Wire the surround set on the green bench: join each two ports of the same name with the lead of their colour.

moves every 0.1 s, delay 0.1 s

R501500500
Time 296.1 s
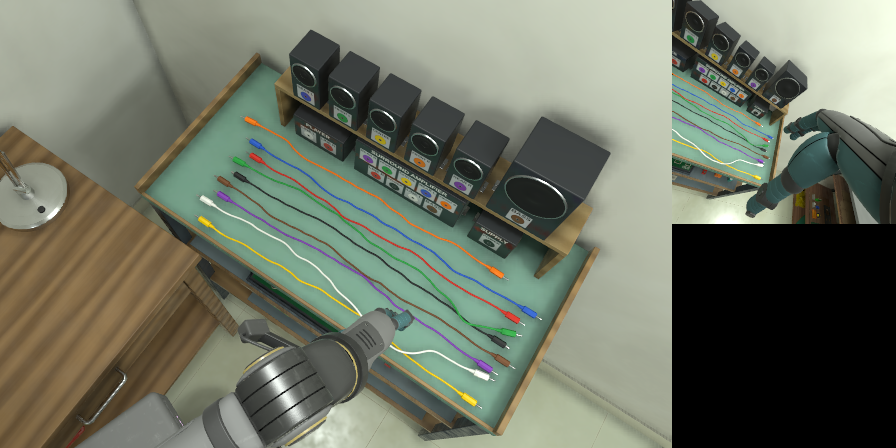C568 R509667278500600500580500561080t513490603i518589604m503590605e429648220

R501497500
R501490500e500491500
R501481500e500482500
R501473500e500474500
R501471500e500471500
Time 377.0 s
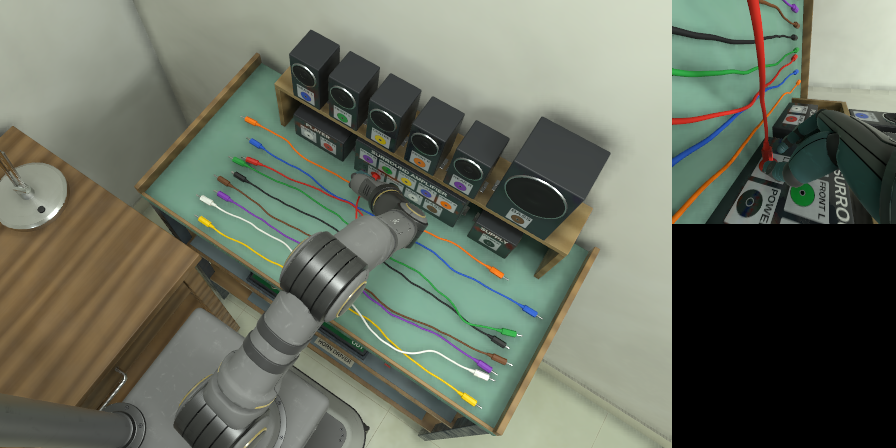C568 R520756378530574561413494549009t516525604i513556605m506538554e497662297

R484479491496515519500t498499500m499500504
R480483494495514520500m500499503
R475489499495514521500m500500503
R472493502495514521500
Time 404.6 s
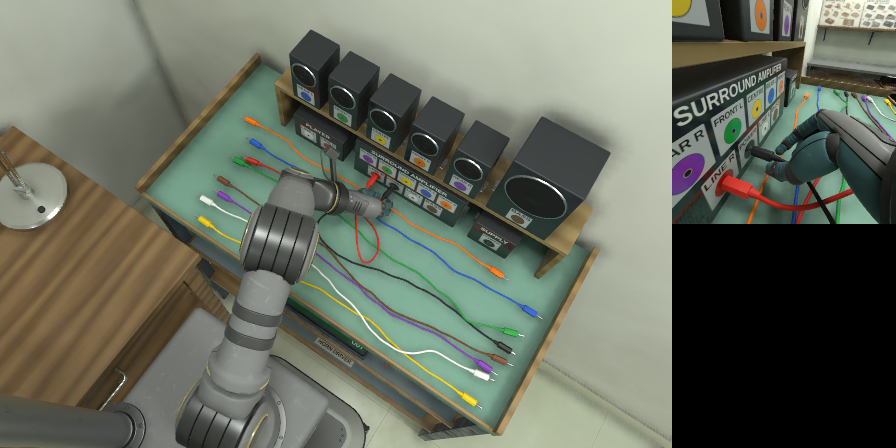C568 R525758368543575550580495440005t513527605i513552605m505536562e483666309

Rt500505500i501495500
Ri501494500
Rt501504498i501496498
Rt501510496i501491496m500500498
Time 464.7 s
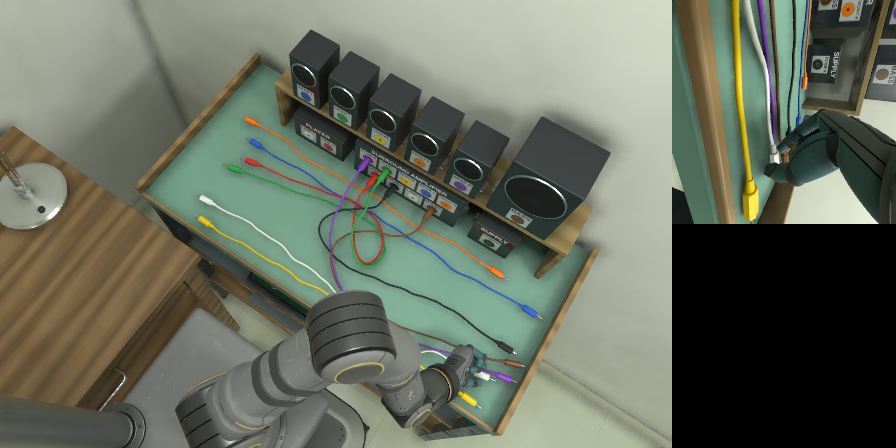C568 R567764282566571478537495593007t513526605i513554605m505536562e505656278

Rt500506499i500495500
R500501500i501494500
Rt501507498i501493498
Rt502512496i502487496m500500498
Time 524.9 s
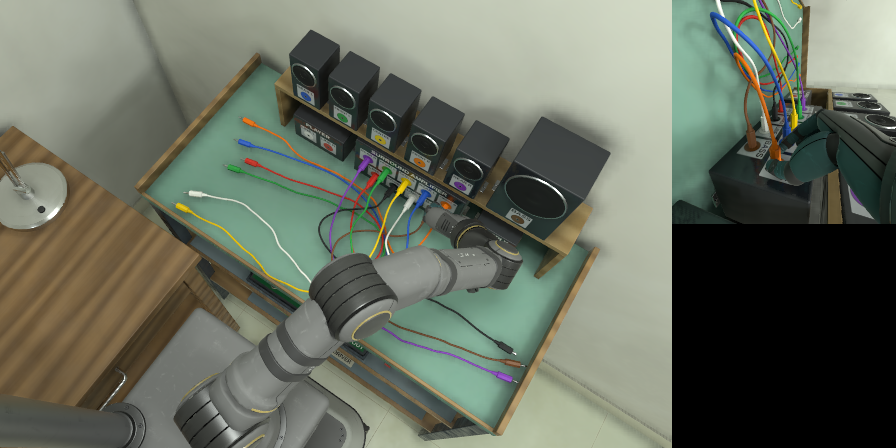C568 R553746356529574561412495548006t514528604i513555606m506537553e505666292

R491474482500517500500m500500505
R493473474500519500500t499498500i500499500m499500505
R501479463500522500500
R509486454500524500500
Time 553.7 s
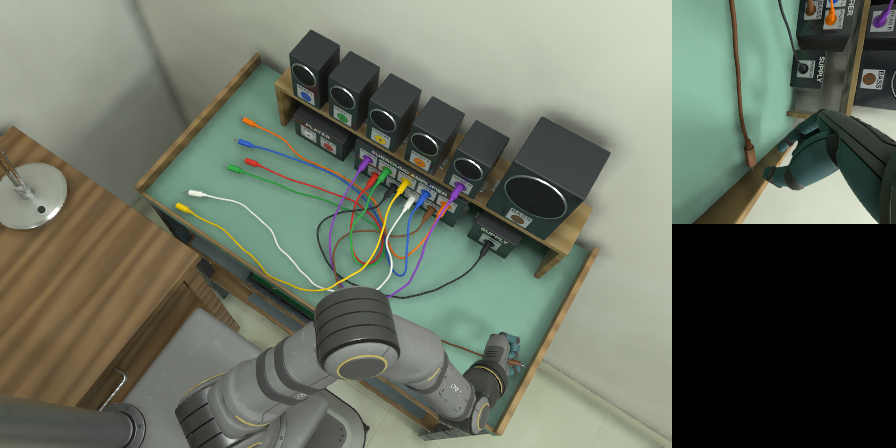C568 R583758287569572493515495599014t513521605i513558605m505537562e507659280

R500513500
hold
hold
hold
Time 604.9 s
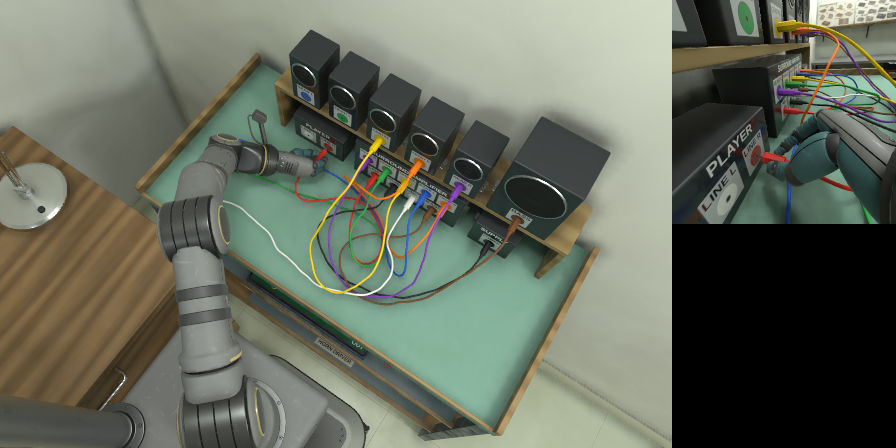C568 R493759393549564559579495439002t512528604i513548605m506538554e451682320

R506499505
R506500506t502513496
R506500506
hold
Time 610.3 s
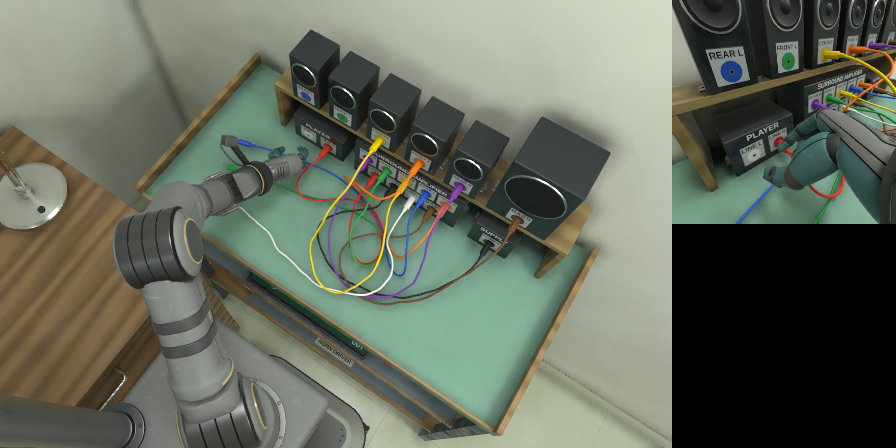C568 R478747390502565576600498500013t512521605i513558605m506536562e448657304

R473503498499473502500
R473504499500473502500
R474505499500473502500
R474505500500473501500
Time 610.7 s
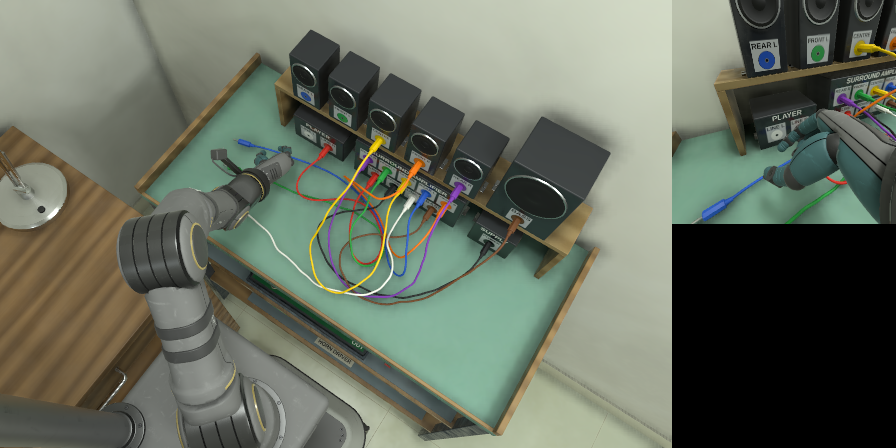C568 R468748389476565572595500531013t512521605i513558605m506536562e451654303

R474506499500473501500
R474507500500473501500
R475508500500473502500
R476510500500474502500
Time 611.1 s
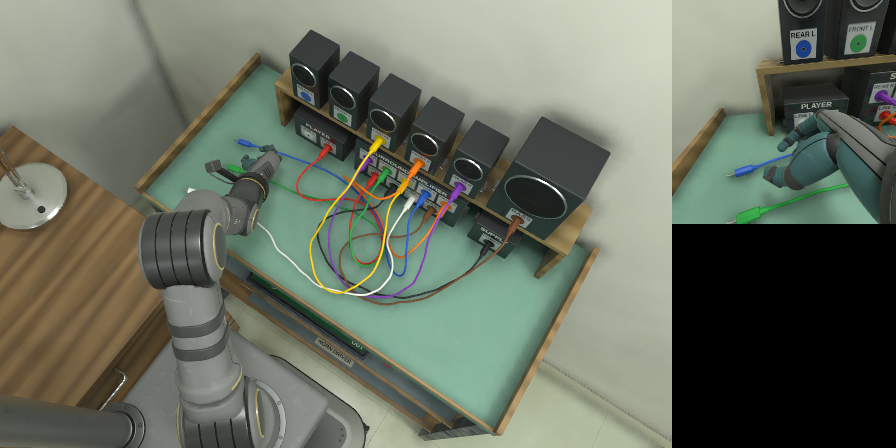C568 R458750389456565562582500557013t512521605i513558605m506536562e457654303

R479512500500474502500
R483515500500474501500
R488517501500474501500
R492518501500476501500
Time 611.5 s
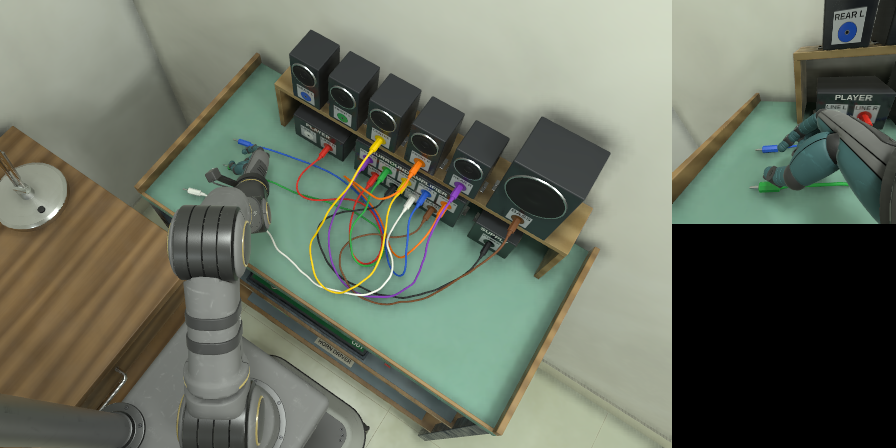C568 R450754389439564547563502578013t512521605i513558605m506536562e464657307

R496516501500481501500
R499513500500486501500
hold
hold
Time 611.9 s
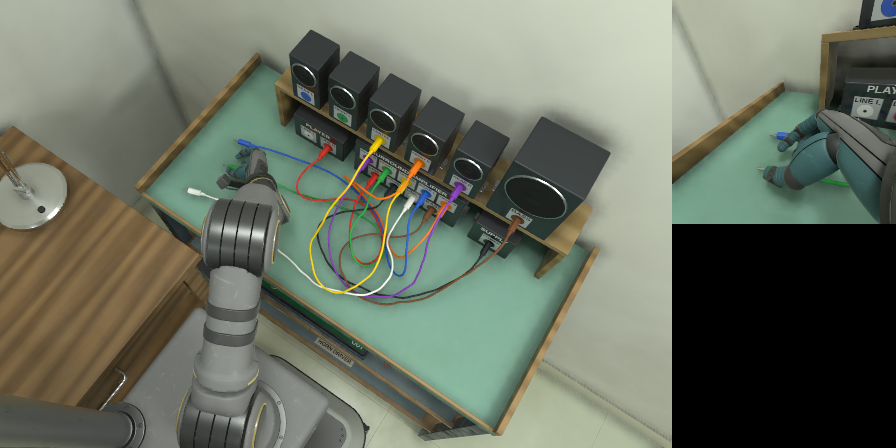C568 R448759389430563532544502590013t512521605i513558605m506536562e472663310

hold
hold
hold
R501503500
R501506500
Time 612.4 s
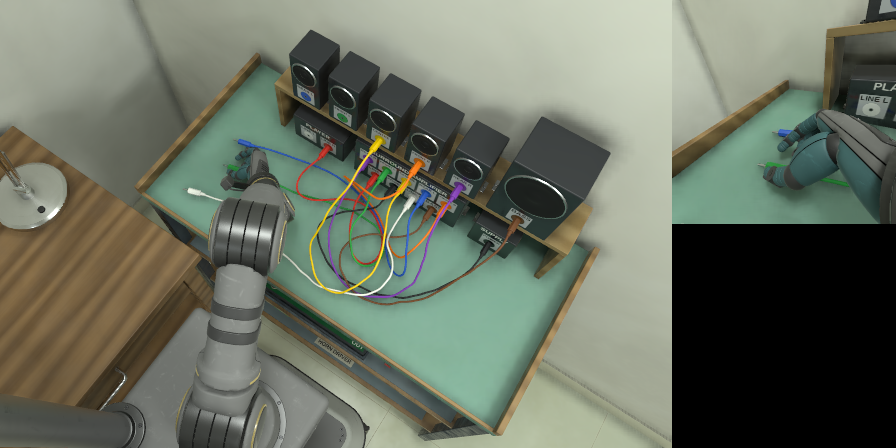C568 R448760389429563530541502591013t512521605i513558605m506536562e473664311

R501509500
R501511500e497508506
R501511500
R501509500
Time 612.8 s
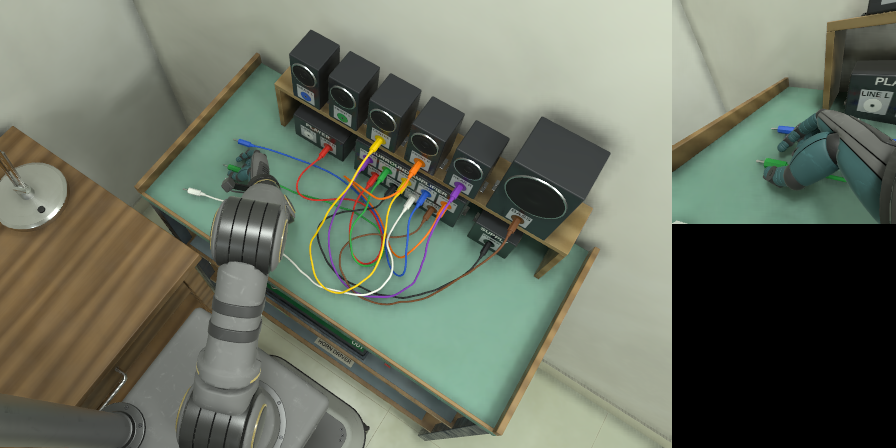C568 R448762389429563530541502591013t512521605i513558605m506536562e473666312

R500506499
hold
hold
hold
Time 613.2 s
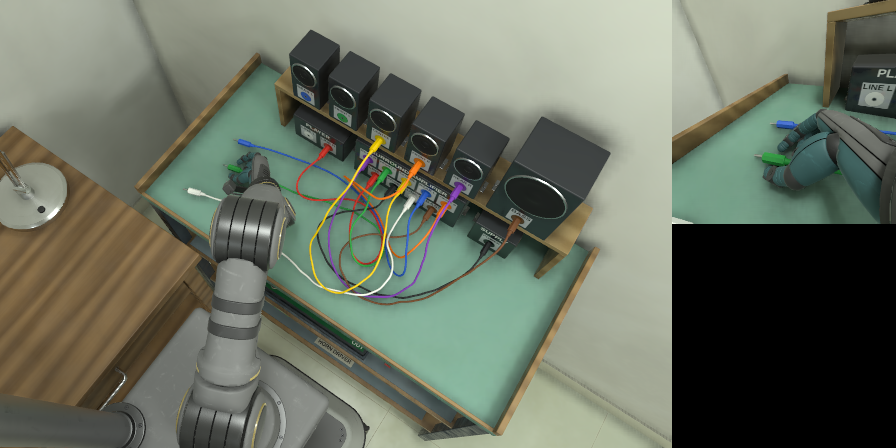C568 R448765389429563530541502591013t512521605i513558605m506536562e473667313

Rt500506500i500496500
hold
hold
Rt500505500i500495500
Rt500505500
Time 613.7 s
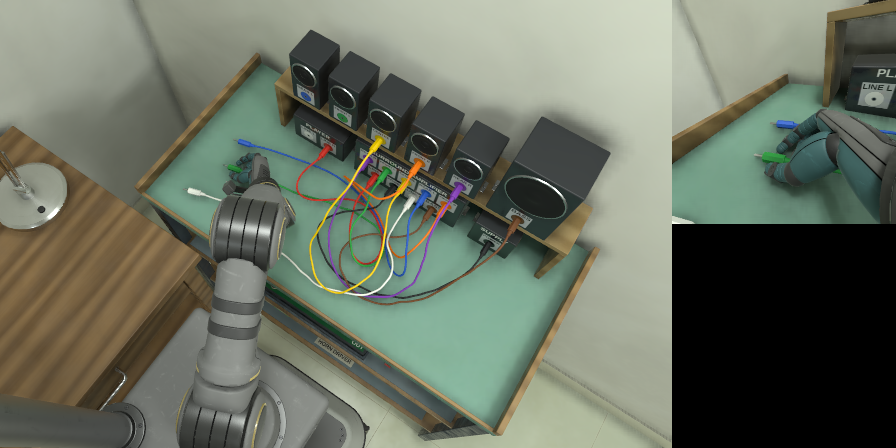C568 R448765389429563530541502591007t513526605i513555605m506536562e473668314

Rt500505500i500495500
Rt499505500i500495500
Rt500503499i500497499
Rt500508497i501492497m500500499
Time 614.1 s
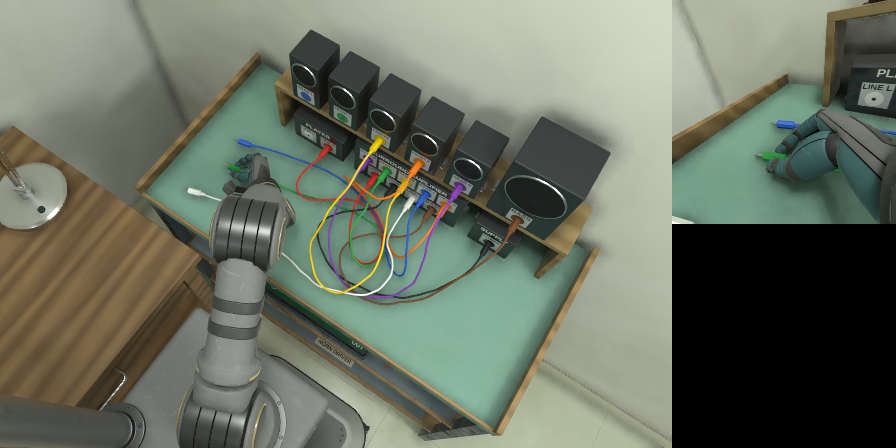C568 R448765389429563530541502591002t513530605i513552606m506536562e473667313

Rt501512495i502488495m500500497
Rt501514495i502487495
Ri502487496m500500497
R501500500t500509497i501491498m500500497
Rt501511496i502490497
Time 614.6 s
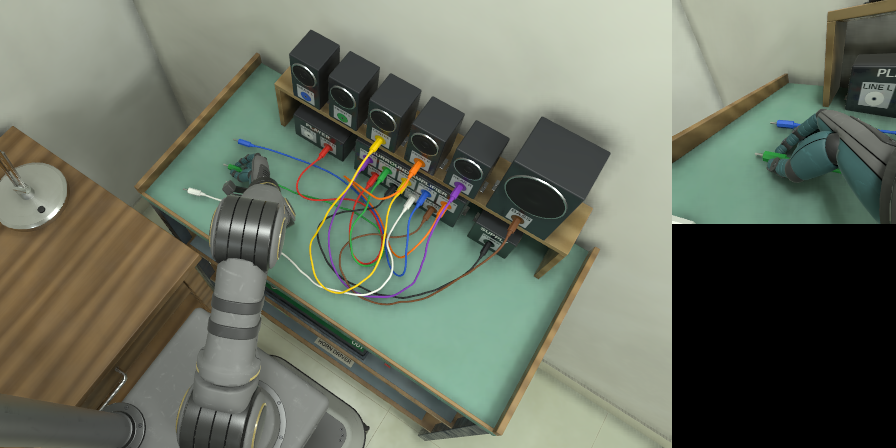C568 R448765389429563530541502591000t513531604i513551605m506536559e473668314

Rt501512496i502489496m500500497
Rt501514495i502487495
Rm500500497
hold
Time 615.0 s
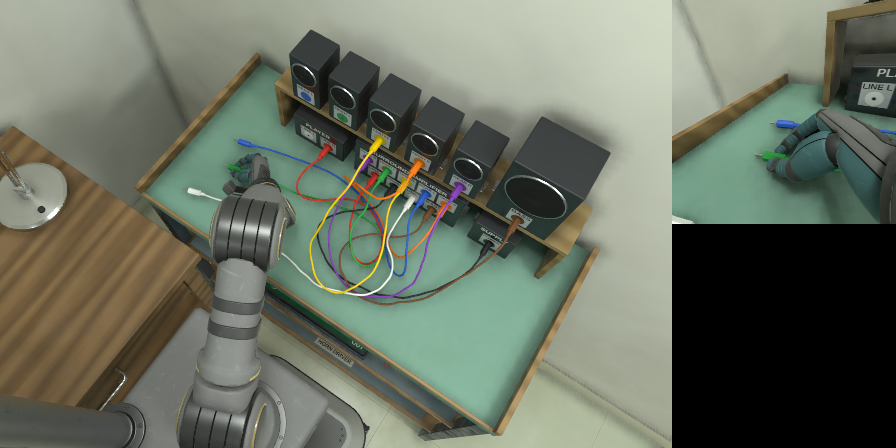C568 R448765389429563530541502591000t513531604i513550605m506536556e473668314

hold
R501497499500502500500
R501493499500505500500m500501499
R501485498500510500500t501512496i502490497
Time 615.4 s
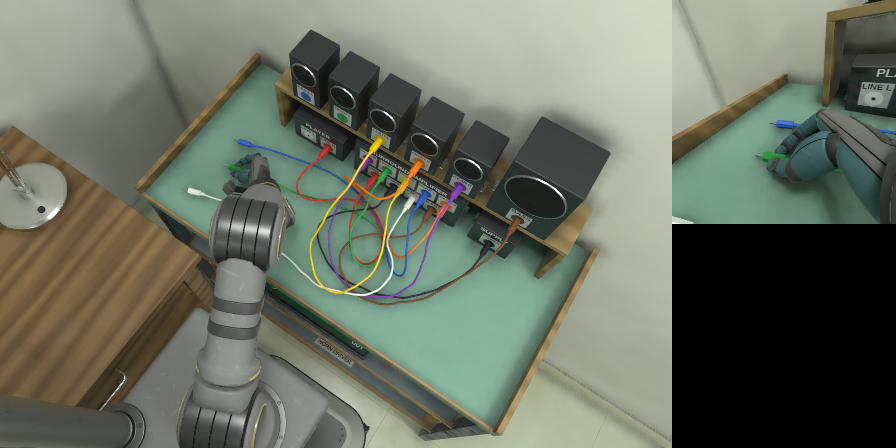C568 R448765389429563530541502591000t513531604i513550605m506536554e473667313

R503477496499515499500t500507498i501494498
R506472492499520499500t500506498i501495498
R510469489499523499500m500500501
R513467487499525499500t501507498i501493498
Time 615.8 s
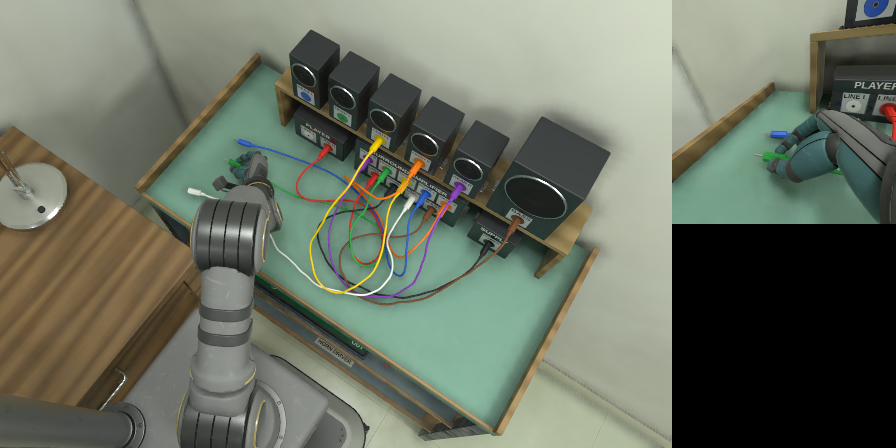C568 R449759388434564540553503585001t513530604i513551605m506537553e468661310

R514467486499526499500t501508498i501492498
R514466486499526498500t501510497i501491497
R514466486499526498500t501511496i501489496m500500499
R515466486499526498500t501512496i502488496
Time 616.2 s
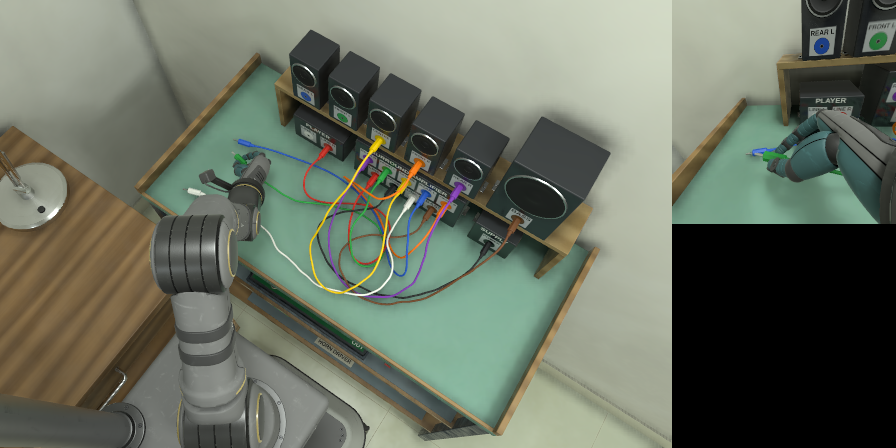C568 R454747384450565557577502564001t513531605i513551605m506537554e460652301

R515467486499526499500t501513495i502487496
R515467486499526499500
R514468487499526499500
R515469488499526499500i502487495
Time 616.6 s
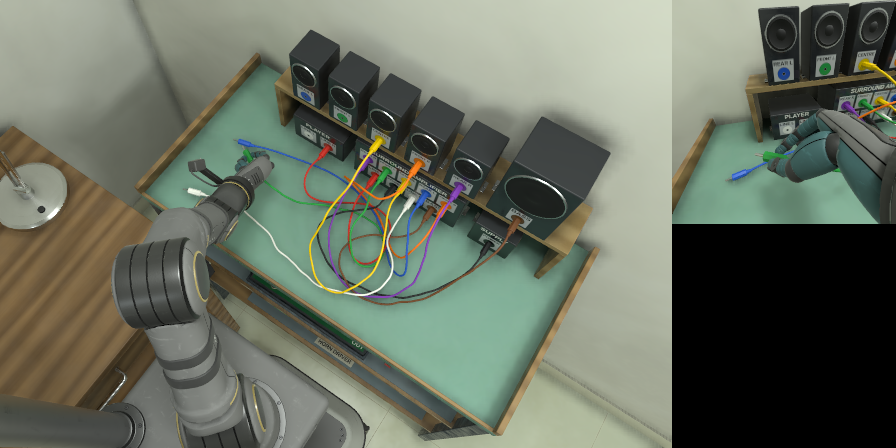C568 R459737380469566568591501540000t513531604i513551605m506537553e454645291

R516471490499526498500
R518473491499526498500
R520475492498526499500
R522477493498526499500
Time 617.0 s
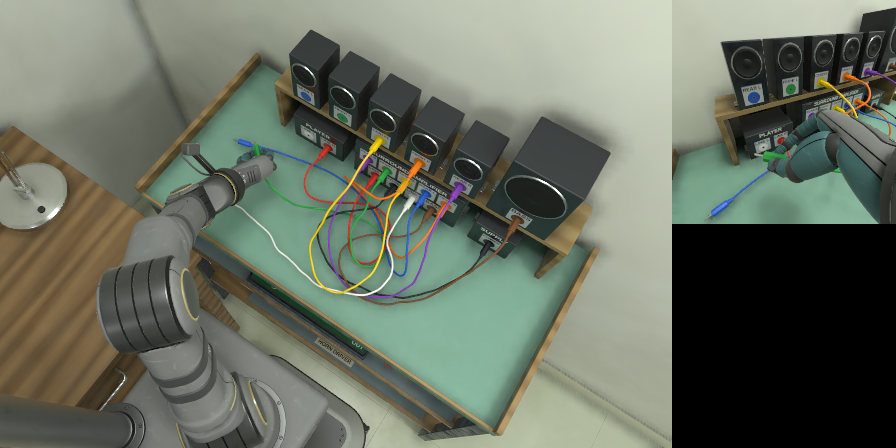C568 R465727377490567574599499513000t513531604i513551605m506537553e452642284

R523479495498526499500t502511496i502489496
R526482497499526499500t501507498i501493498
R528484499499526499500t501506498i501495498
R531487502499526499500m499500501
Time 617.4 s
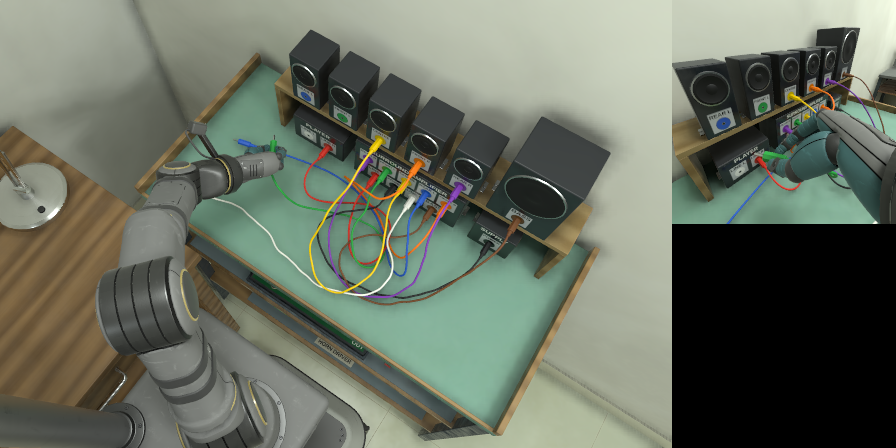C568 R472722376509568573599499489001t513531604i513551605m506537553e452642284

R533490504499526498500t501506498
R535492506499526498500
R536494508499526498500
R536499511499523499500
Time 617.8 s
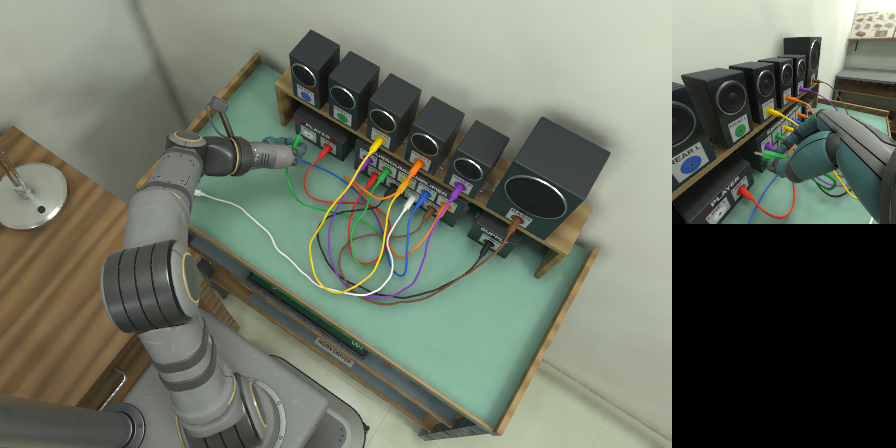C568 R484718377533569565591496458001t513531604i513552605m505537554e452645290

R534505515500519499500e497523532
R528512518500512499500
R523516520500507499500i501493498m500500501
R517514518t501508498i501492498
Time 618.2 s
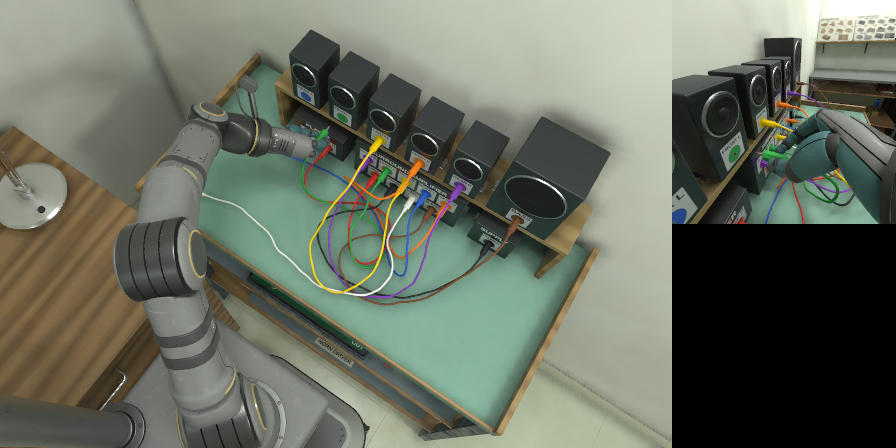C568 R493719381545569557581495442001t513531604i513552605m505537554e451652299

R514510516t501506499i501494499
R509505510
hold
hold
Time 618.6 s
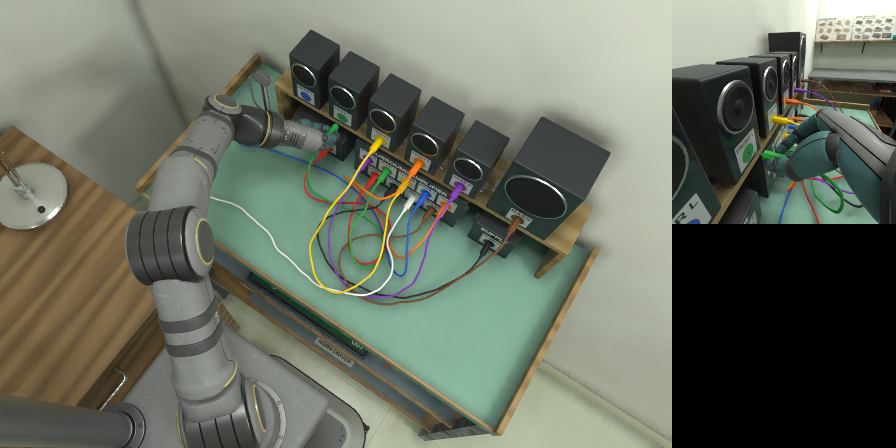C568 R498723386547569555579495439001t514531605i513552605m505537554e452657305

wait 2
R502500501
R502501503
R503501505
R503501505
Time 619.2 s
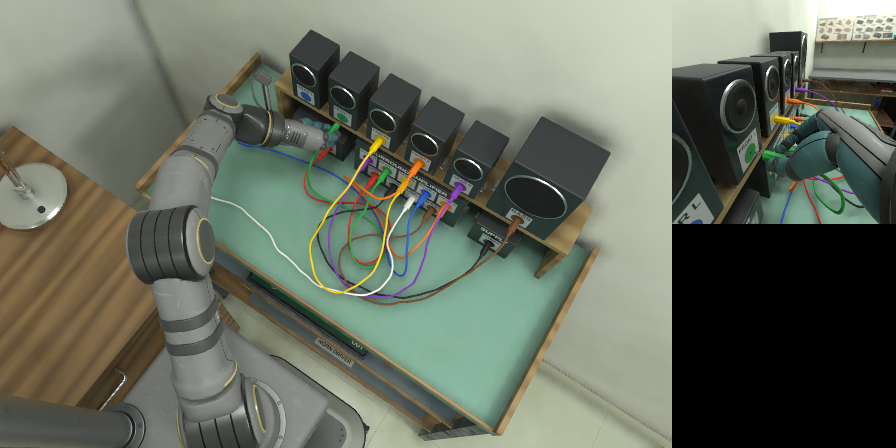C568 R498723387547568556579495440001t514531605i513552606m505537554e452658306

R504500505
hold
R503499502
hold
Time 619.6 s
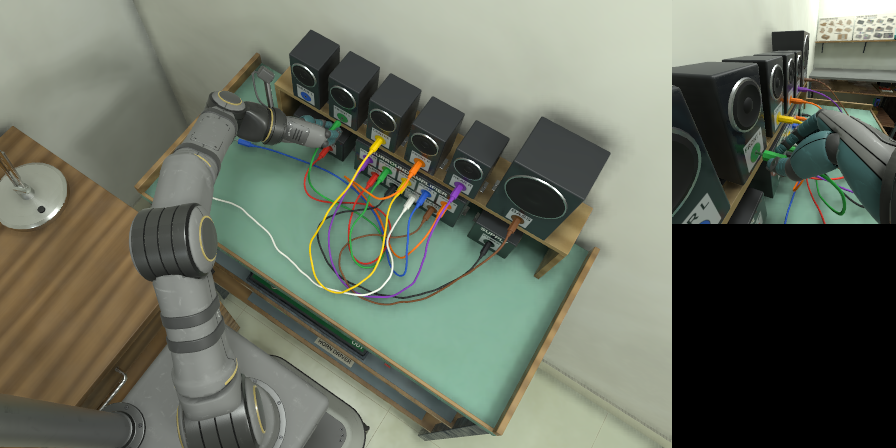C568 R499723388547569556579495439001t514531605i513552606m505537554e452659307

hold
hold
R502500501
R503500502
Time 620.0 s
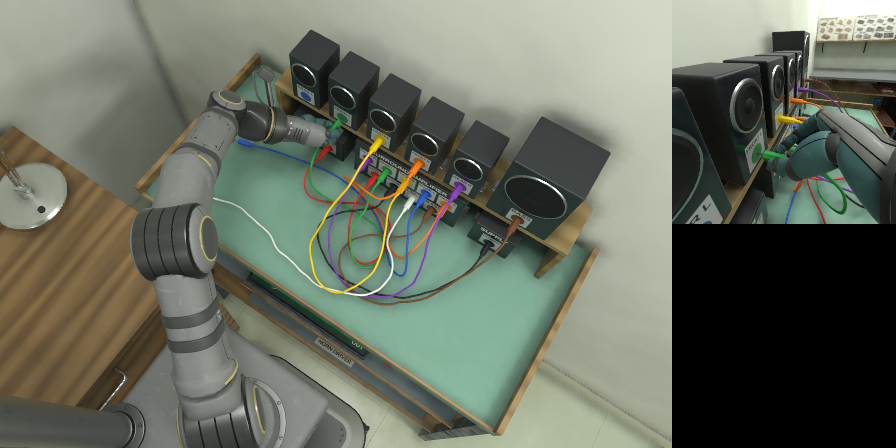C568 R499723389547569556579495440001t513531605i513552606m505537554e452659307

R504500503
R504500504t501507497i501492497
R505500504t501508497i501491497m500500499
R505500505t501510496i501489496
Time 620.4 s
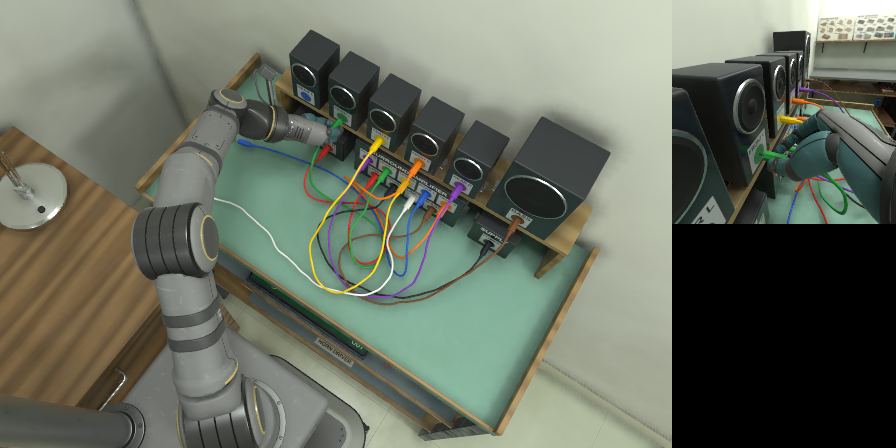C568 R500723389547568556579495439001t513531605i513551605m505537554e452659308

Rt502511496i502489496
Rt502512496i502487496m500501499
R503500502t503513496
hold
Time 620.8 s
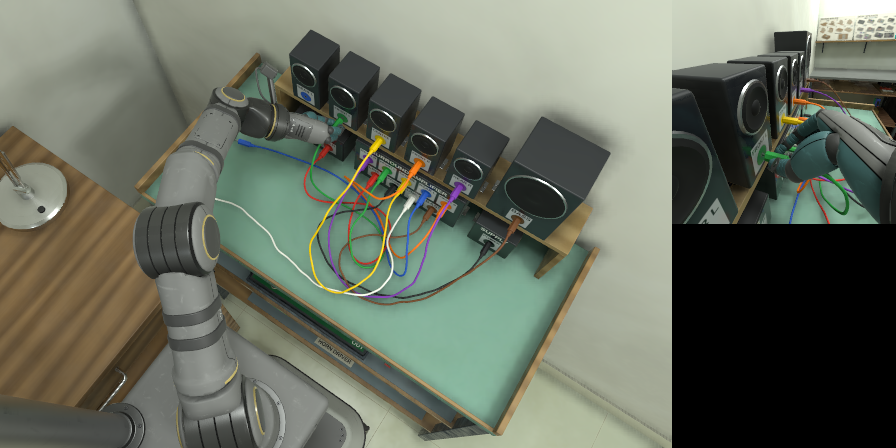C568 R500723390547569556579495439000t512532604i513551605m505538553e453660308

Ri502487495
hold
Rt504515494i503484494
R503501504500504501500t504522490i504477490
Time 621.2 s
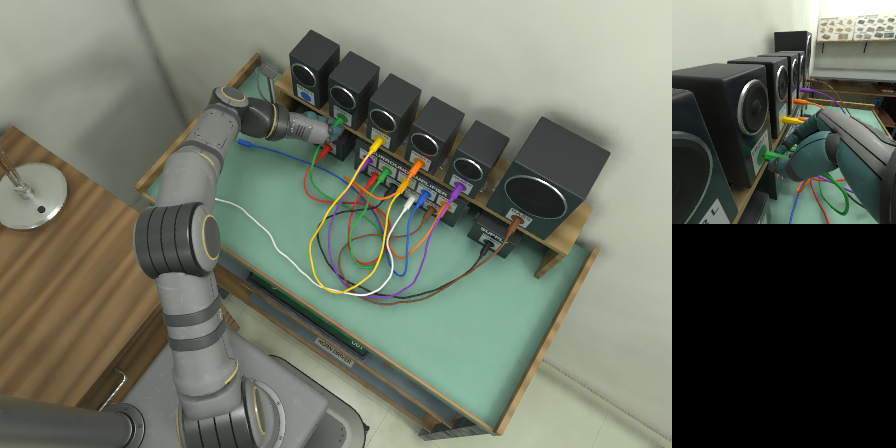C568 R500723390547569556579495439000t512532604i513551605m505538553e453660308

R503502506500508500500t505523489i505476489
R503503508500512500500
R503503510500513500500
R504502510500513500500
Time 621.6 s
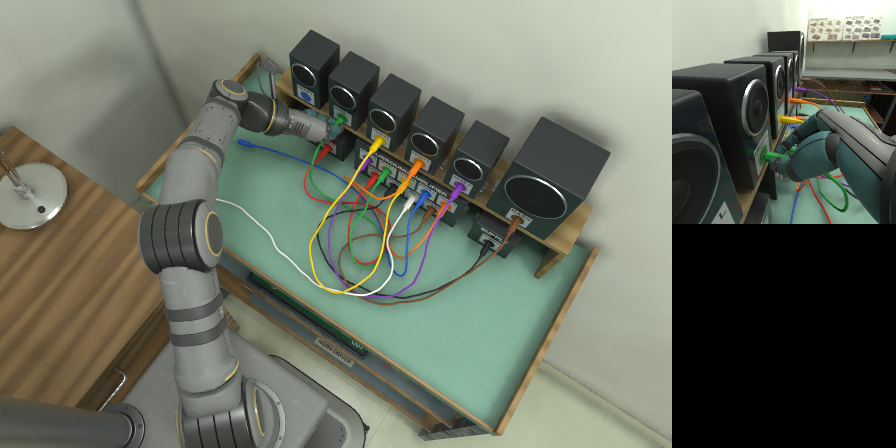C568 R500723391552569551574495433000t511533604i513551605m505538553e453663311

R505502510500511500500
R505501510500509500500
R505501510501507500500
hold
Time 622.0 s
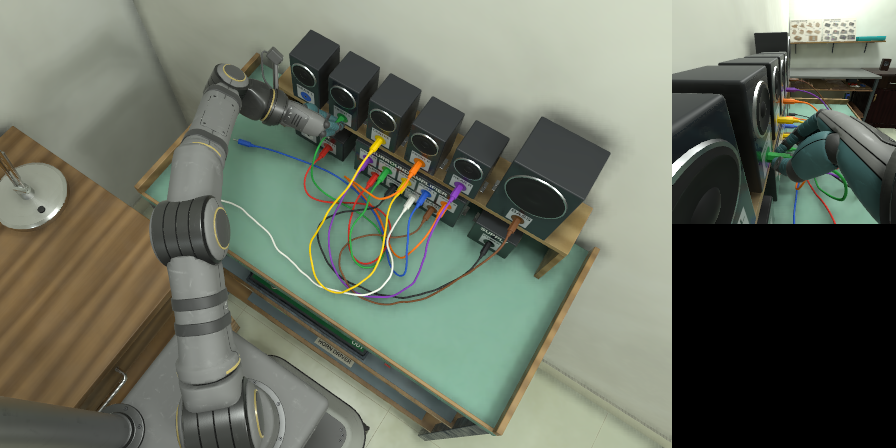C568 R501723392558569544565494424000t510535603i513552605m505538553e454670316

Rt509519491
Rt506520491
R504502506500500501500
hold
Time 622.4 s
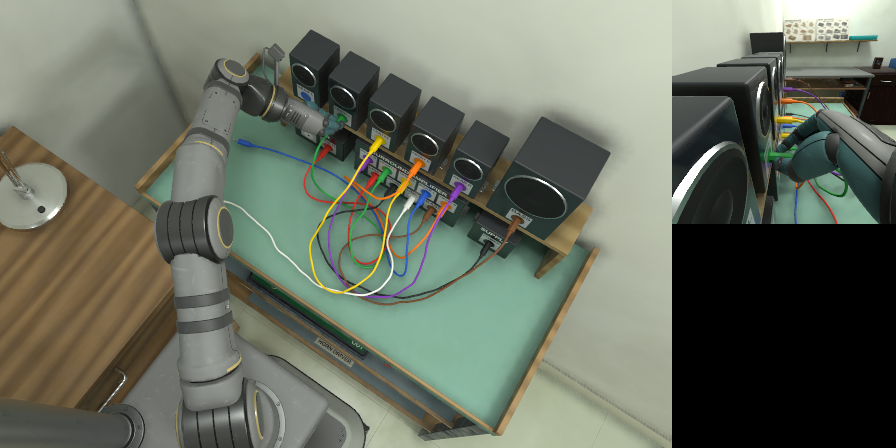C568 R501723393559568543562495422000t508536602i513553606m505538553e454673317

hold
hold
R503502503
R501501501
R500500499
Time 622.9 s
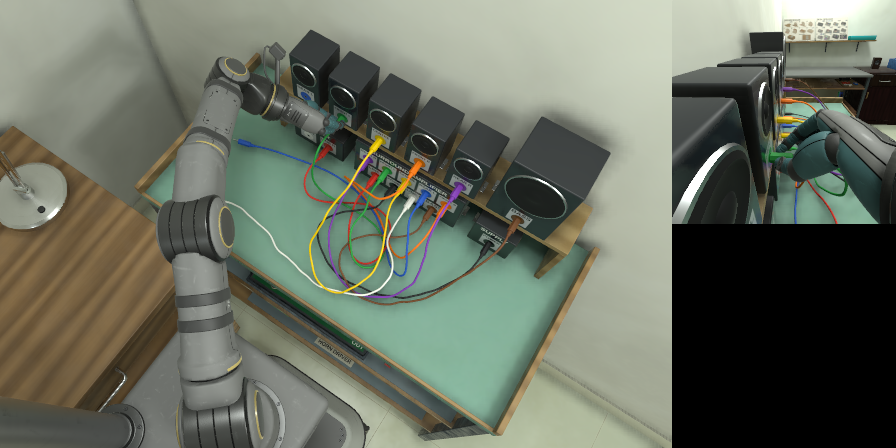C568 R501722393559569542562495422000t507537602i513553606m505538553e454674317

R499500498
R499499498
hold
Rt508520490
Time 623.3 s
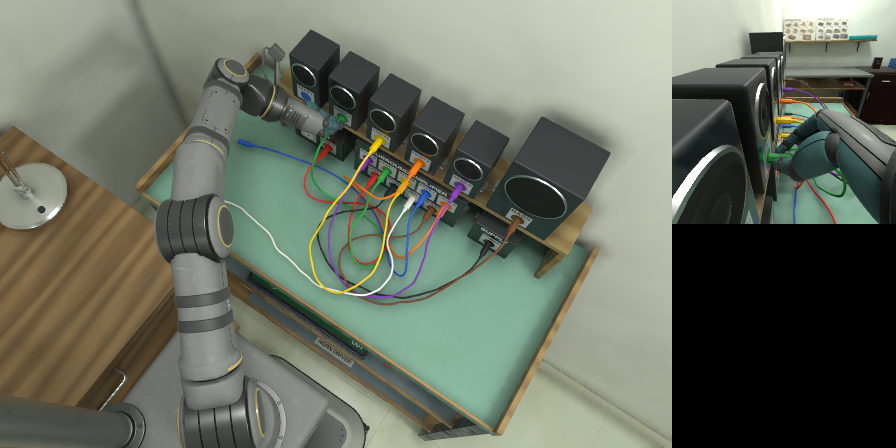C568 R501722392559569543562495422000t508536603i513552605m505538553e454672317

hold
hold
R501499500t504511496i502487496
R501499500500499500500t499500500i500499500
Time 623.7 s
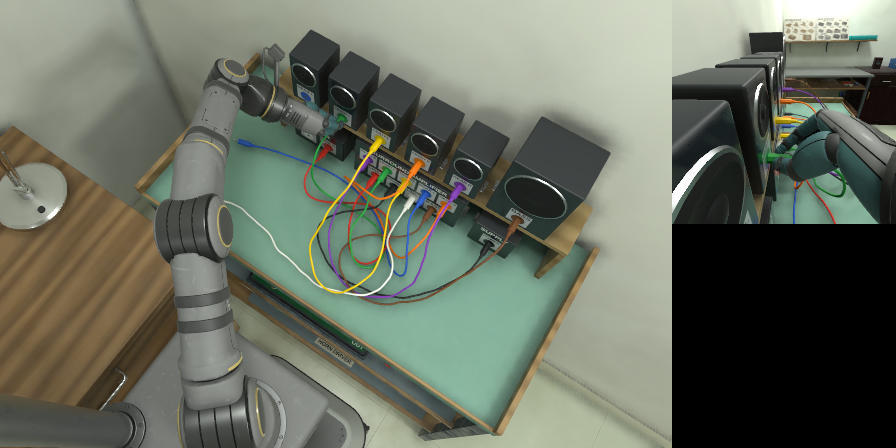C568 R501722392559569543562495422000t509535603i513552605m505538553e454671316

R502499500500493500500t500499500i500501500
R502499499500487500500t500498500i500501500
R501497497500486499500t501498500i500501500
R500494495500487499500t501497500i500502500
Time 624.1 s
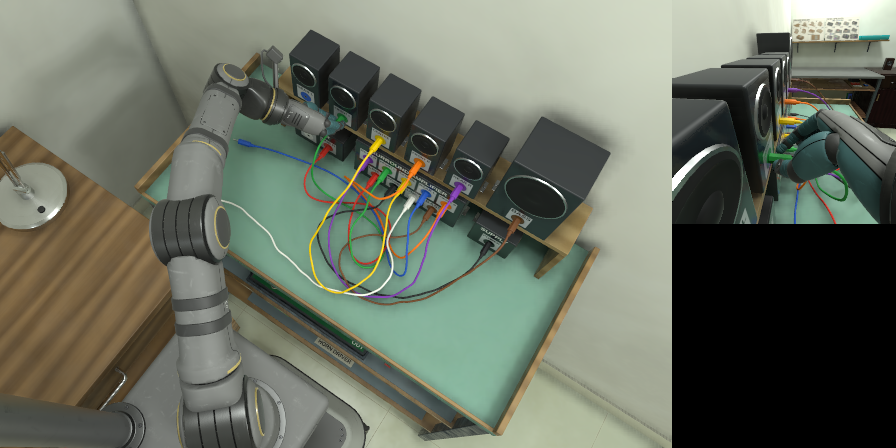C568 R501722392555569547568495427001t508533603i513554606m505538553e454669315

R498489493500487498500t502490500i500506499m500498503
R496483490501484496500t503490501i500504499m500499503e492469474
R492478486501480495500t503491501i500501499m500499506e492464466
R488477485502477495500t503495501i500499500m500500505
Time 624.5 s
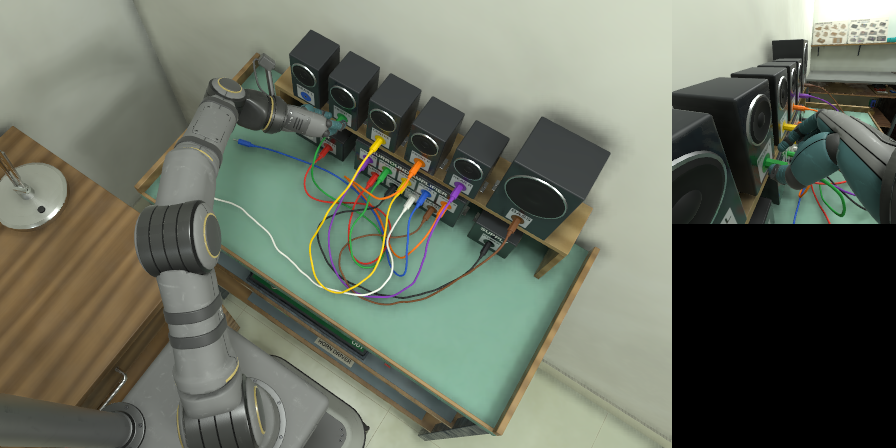C568 R500718391549567556579493439010t510525604i513559605m505537555e453661309

R483482489502475496500m500500505
R478490495502475497500m500500504
R473498502502474497500m500500502
R470504507503474497500m500500502
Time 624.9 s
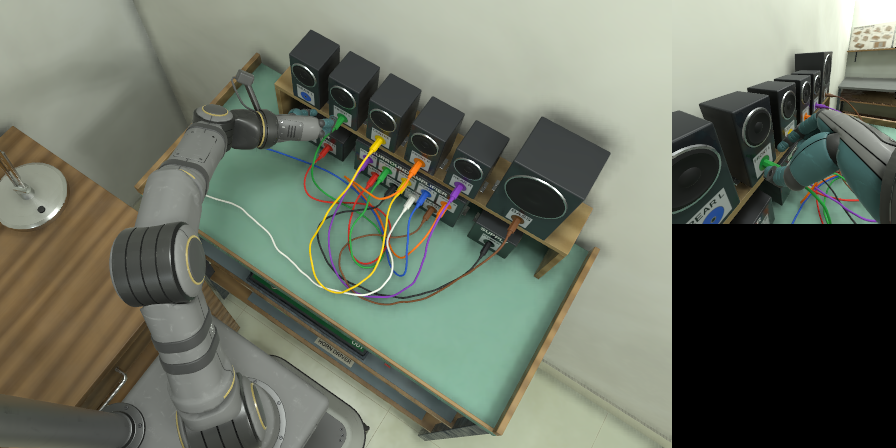C568 R494713388535563569592490462013t512521604i513558605m505536561e451650297

R468509511503474498500
R468512512504474498500
R469515513503474499500
R471517512503474500500
